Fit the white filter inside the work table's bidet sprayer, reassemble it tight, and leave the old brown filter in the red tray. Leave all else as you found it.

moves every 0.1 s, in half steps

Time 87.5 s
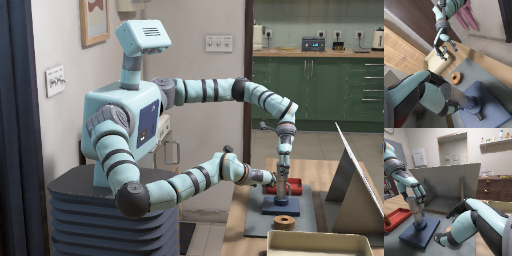C514 R555648651517564575598495482025t513513604i512565605m505537562e464632581 L575647685500600501514499599027t513481604i518439605m504441604e546596773

L498500501498578501500
L498500501500560500500
L499500503500542500500
L499500503500524500500
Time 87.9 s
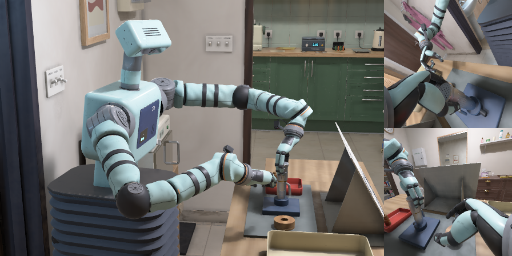C514 R555648651517564575598495482025t513513604i512565605m505537562e464632581 L574647684500600500551500586027t513481604i518440605m504441604e547601763

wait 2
Lt500480494i499515496m500506498
Lt500491498i500506499m500503499
Lt500501500i500499500m500499500
L499500503502498499500t500501500
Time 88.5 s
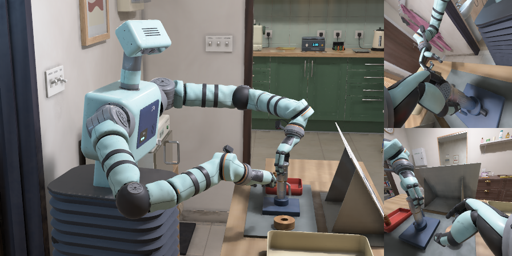C514 R555648651517564575598495482025t513513604i512565605m505537562e464632581 L575647684500600500552500585030t513482604i518438605m504440604e547601762

L498500504500496500500t500502500i500499500m500498500
L498498504500494500500t500502500i500498500m500498500
L498498504500490500500t500503500i500497500m500496500
L497496502499482498500t500503500i500497500
